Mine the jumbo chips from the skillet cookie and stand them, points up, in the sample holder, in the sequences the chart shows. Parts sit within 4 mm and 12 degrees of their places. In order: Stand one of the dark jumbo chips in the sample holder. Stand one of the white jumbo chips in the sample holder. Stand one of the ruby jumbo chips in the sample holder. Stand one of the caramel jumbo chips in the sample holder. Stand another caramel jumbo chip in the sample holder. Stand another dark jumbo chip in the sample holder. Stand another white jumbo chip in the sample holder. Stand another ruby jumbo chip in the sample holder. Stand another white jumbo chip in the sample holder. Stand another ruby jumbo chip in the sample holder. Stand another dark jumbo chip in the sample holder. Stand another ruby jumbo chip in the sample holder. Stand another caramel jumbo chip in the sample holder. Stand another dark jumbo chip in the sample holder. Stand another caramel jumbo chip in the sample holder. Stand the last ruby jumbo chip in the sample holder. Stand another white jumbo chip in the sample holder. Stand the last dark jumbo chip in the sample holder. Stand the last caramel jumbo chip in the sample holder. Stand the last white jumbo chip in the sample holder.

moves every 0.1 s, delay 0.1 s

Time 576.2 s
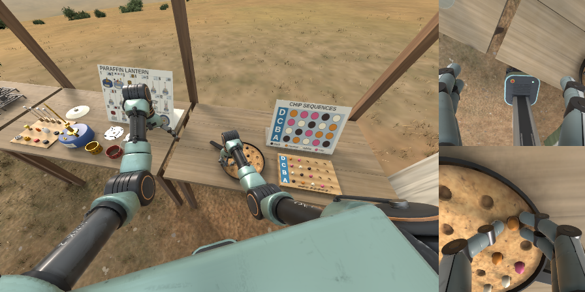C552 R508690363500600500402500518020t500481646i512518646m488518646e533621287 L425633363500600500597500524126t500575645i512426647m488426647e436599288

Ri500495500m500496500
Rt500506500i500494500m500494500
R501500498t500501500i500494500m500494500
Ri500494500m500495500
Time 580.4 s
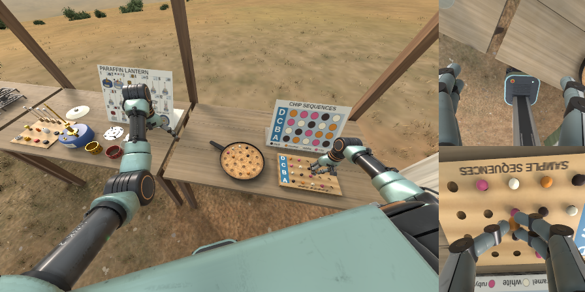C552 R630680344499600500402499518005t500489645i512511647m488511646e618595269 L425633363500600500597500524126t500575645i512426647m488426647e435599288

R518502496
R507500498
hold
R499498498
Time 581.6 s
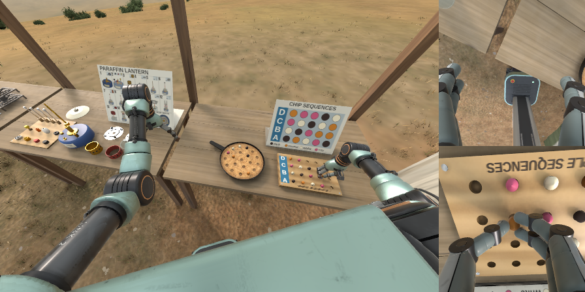C552 R639687342500600500402500518005t500488645i512511647m488511646e615598272 L425633363500600500597500524126t500575645i512426647m488426647e435599288

R499506498
R499503499
hold
hold
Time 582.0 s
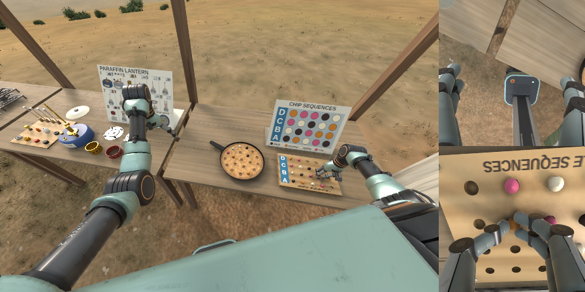C552 R639690342500600500402500518005t500489645i512511647m488511646e613600273 L425633363500600500597500524126t500575645i512426647m488426647e435599288

hold
Rt500506498i500494498m500495498
Rt500502499i500498499m500498499
Rt500499500i500501500m500501500
Rt500498500i500502500m500502500
Rt500496500i500503500m500503500
Rt500495500i500505500m500504500
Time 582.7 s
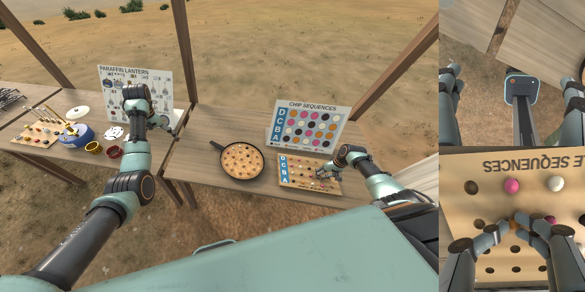C552 R639690342500600500402500518008t500487645i512512647m488512647e613600273 L425633363500600500597500524126t500575645i512426647m488426647e435599288

Rt500494500i500506500m500506500
Rt500494500i500506500m500506500
Rt500495501
Ri500503501m500504501
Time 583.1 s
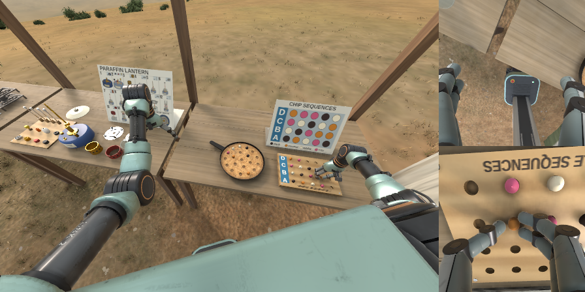C552 R639690342500600500402500518018t500482645i512517646m488517646e613600273 L425633363500600500597500524126t500575645i512426647m488426647e435599288

R500498498i500502500m500502500
R500494498t500503499i500497499m500497499
R499489499t500508497i500493498m500493498
R499482499t500510497i500492498m500492498
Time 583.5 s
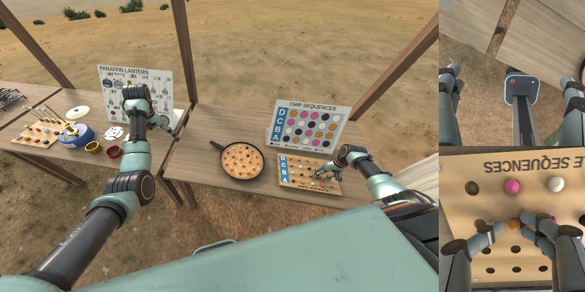C552 R639689342500600500402500518022t500480645i512519646m488519646e613599273 L425633363500600500597500524126t500575645i512426647m488426647e435599288

R497478500
R490477502t500495503i500504502m500503502
R481480505t500492503m500505502
R469487510t500493502
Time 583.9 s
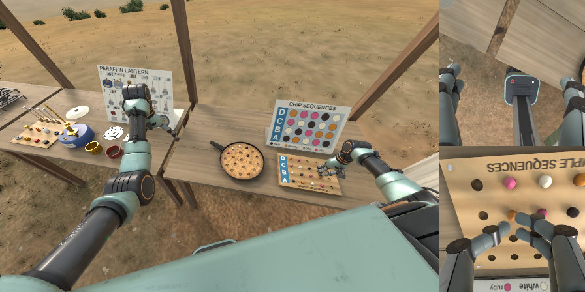C552 R637681343500600500402500518008t500488643i512513645m488513645e618594270 L425633363500600500597500524126t500575645i512426647m488426647e435599288

R459494514
R453497517
R452498517
R450498518
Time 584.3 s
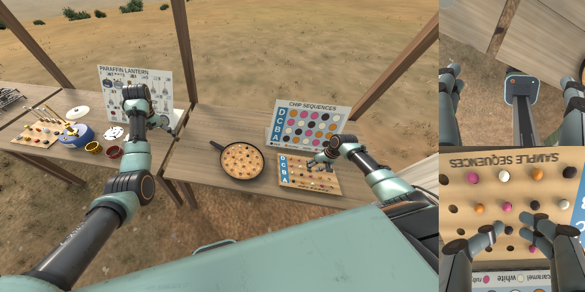C552 R622678349500600500402500518019t500481645i512517647m488517646e614599272 L425633363500600500597500524126t500575645i512426647m488426647e435599288

R451498517
R450498517
R450499517
R450499518
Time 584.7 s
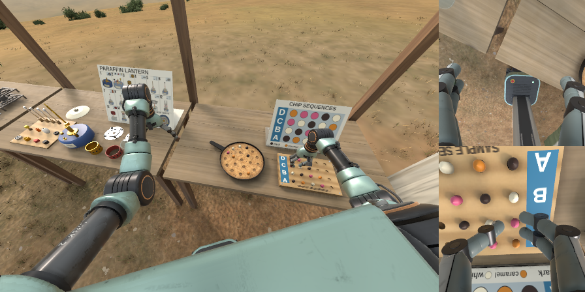C552 R601678356500600500402500518019t500481645i512517647m488517646e602609277 L425633363500600500597500524126t500575645i512426647m488426647e435599288

R452499517
R451499517
R451499517
R450499517
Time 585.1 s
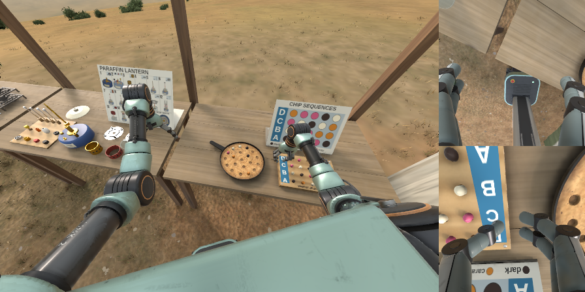C552 R581678364500600500402500518019t500481645i512518647m488517646e586617284 L425633363500600500597500524126t500575645i512426647m488426647e436599288

R451499517
R451501517
R451502517
R455504516
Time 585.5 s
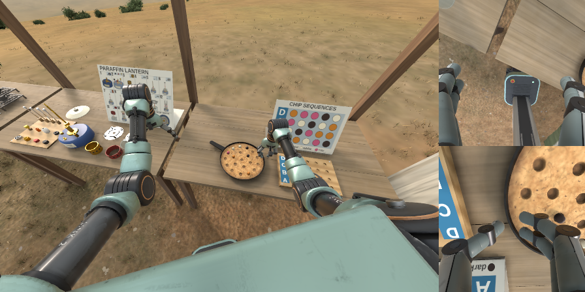C552 R560679372500600500402500518019t500481645i512518647m488517646e568619293 L425633363500600500597500524126t500575645i512426647m488426647e436599288

R461504513
R473503508
R484501505
R493500501
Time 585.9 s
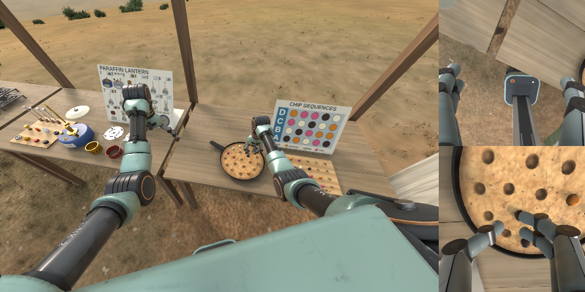C553 R544681378500600500402500518019t500481645i512518647m488517646e555616299 L425633363500600500597500524126t500575645i512426647m488426647e436599288

hold
hold
hold
R500503500
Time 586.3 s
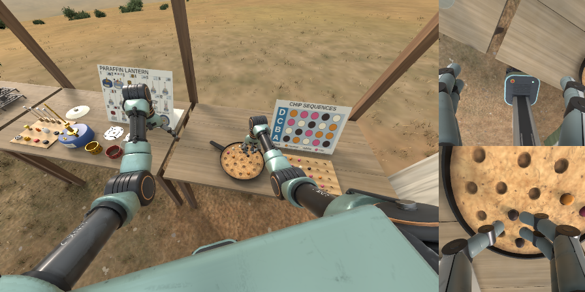C552 R541681379500600500402500518019t500481645i512518647m488517646e553616300 L425633363500600500597500524126t500575645i512426647m488426647e436599288

R500508500
R500512500
R500514499
R500513499
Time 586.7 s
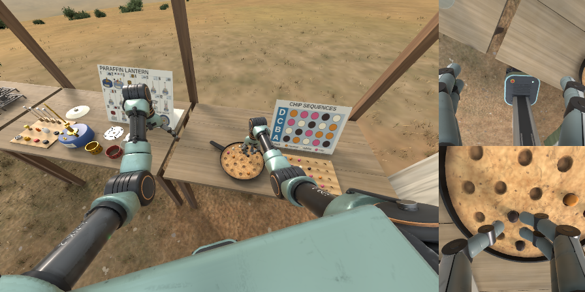C553 R542684379500600500402500518019t500481645i512518647m488517646e553615301 L425633363500600500597500524126t500575645i512426647m488426647e436599288

R500510499
R500506499
R500503499
hold
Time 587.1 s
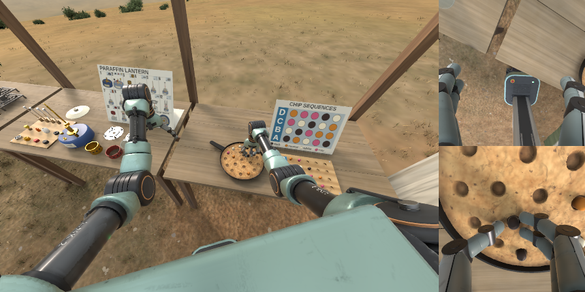C553 R542689379500600500402500518019t500481645i512518647m488517646e552614302 L425633363500600500597500524126t500575645i512426647m488426647e436599288

hold
Rt500504500i500496500m500496500
Rt500505500i500495500
R500500498i500495500m500495500
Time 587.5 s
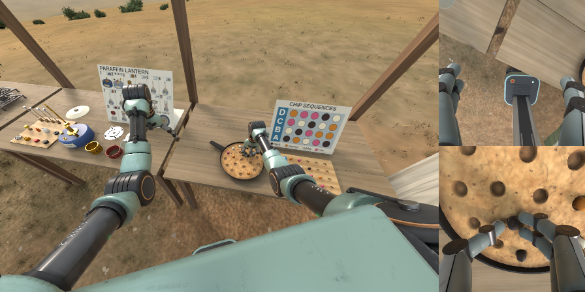C552 R542690380500600500402500518016t500483645i512516647m488516647e552614302 L425633363500600500597500524126t500575645i512426647m488426647e436599288

Rt500505500i500495500m500495500
Rt500505500i500495500m500495500
Rt500499500i500497500m500495500
Rt500502499i500498499m500498499
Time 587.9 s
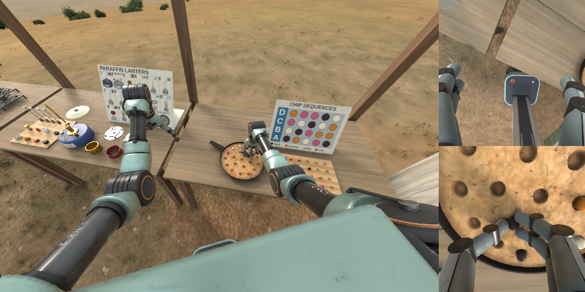C552 R542690380500600500402500518008t500487646i512512647m488511647e552614302 L425633363500600500597500524126t500575645i512426647m488426647e436599288

Rt500506497i500495498m500496498
Rt500511496i500494497m500495497
Ri500493497m500494497
hold
